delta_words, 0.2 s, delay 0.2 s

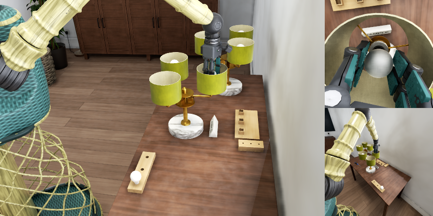R 178 619 1240, 0 100 0, -58 0 -81, 42. Base. Camera 937, -4 53 84, 100 7 0

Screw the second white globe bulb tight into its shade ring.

R left 2 down 1 cw 54 close 3 B500500500
